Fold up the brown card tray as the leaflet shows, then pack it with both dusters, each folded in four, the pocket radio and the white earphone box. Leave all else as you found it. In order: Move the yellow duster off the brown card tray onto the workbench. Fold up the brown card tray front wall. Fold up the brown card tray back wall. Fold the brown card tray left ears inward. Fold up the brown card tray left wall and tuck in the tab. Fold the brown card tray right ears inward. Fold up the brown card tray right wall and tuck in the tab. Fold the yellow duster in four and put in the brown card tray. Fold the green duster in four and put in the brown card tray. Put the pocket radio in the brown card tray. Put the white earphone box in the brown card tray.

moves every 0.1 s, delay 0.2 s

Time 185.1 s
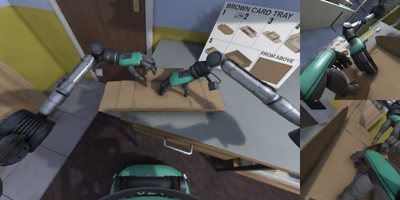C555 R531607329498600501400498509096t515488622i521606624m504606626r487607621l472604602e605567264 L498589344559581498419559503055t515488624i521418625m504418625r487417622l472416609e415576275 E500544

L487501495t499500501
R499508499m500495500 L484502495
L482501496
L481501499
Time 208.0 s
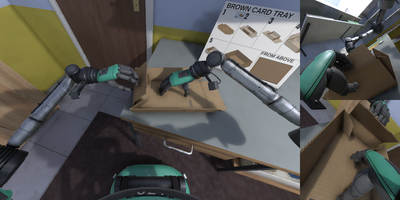C555 R531607329498600501400498509096t515487622i521606624m504606625r487607621l472604602e605567264 L482590328574568500432574500044t515483624i521426626m504423625r488423622l472421609e401581255 E500544

L507504500500500512500
L506505500499499512500i499498500m500498501
Rt501505501 L505504500499500512500i500503500
L504505500500500512500i500504500m500497502
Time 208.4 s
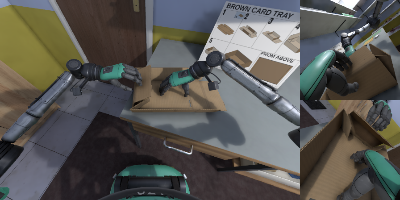C555 R531607329498600501400498509096t515488622i521606624m504606625r487607621l472604602e605567264 L483590328563578500422563500047t515483624i521418625m504424624r488422622l472420609e398577258 E500544

L505505500500500512500m500496502
L505505500500500511500
L503505501500500509500m500496502
Rm501499500 L502506501500500506500
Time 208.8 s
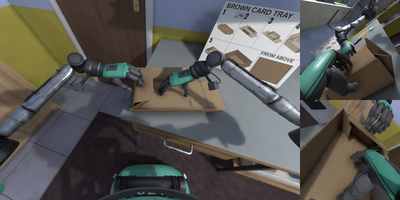C555 R531607329498600501400498509096t515488622i521606624m504606625r487607621l472604602e605567264 L485591328550586500414550500046t515484624i521422625m504423625r488422622l472420609e397573261 E500544

hold
L501507500499500502500
hold
Lm500496502
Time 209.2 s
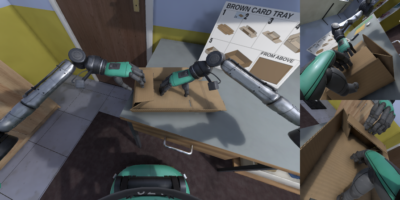C555 R531607329499600501400499509096t515488622i521606624m504607625r487607621l472604602e605567264 L485591328545589501411545500047t515484624i521422625m504422625r488422622l472420609e397572262 E500544

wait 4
Rm500498501
Lm500496503
hold
hold
L502507501
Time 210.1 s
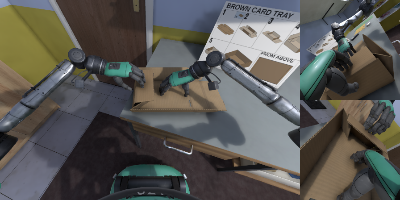C555 R531607329498600501400498509096t515488622i521606624m504606625r487607621l472604602e605567264 L485591328545589501411545500047t515484624i521422625m504422625r488422622l472420609e397572262 E500544

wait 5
Lm499495502
hold
Rm501498500 L501507500499500501500
L500506501499500499500t500502500i500499500m499494501r500499500l500499500
L499503501499500495500m499494501
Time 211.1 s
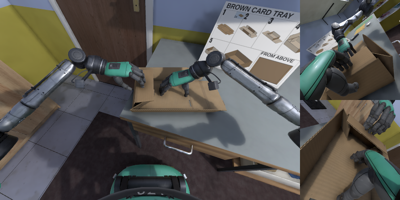C555 R531607329498600501400498509096t515488622i521606624m504606625r487607621l472604602e605567264 L485591328545589501411545500046t515484624i521422625m504423626r488422622l472420609e397572262 E500544

L498500501499501491500t500503500i500498500m500493501r500498500l500498500
L495497501500500488500r500498500l500498500
L493496500500500487500t500503500i500497500m500496500r500497500l500497500
L491496500500500486500m500497500r500497500l500497500
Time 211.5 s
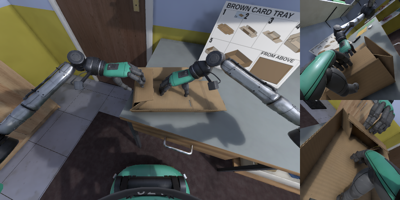C555 R531607329499600500400499509096t515488622i521606624m504607625r487607621l472604602e605567264 L484590328554584500416554500052t515486624i521421625m503417626r488420622l472418609e398575259 E500544

L490496501500500486500t501503500i500497500m500497499r500497500l500497500
Rm500498501 L489497501500500488500
L488498501500501490500t500503500i500497500m501498499r500497500l501498500
L487498501500501492500
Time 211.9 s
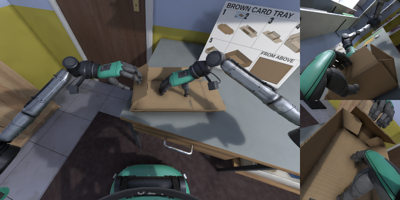C555 R531607329499600500400499509096t515488622i521606624m504607625r487607621l472604602e605567264 L481587328569572501428569500058t515489624i521418625m504414626r488417622l472414609e398579255 E500544

L487499500499500493500t500502500i500498500l500498500e497500495
L487499500499500495500l500499500
L487500501500500497500t500501500i500499500r500499500l500499500
L488500501500500498500t500501500
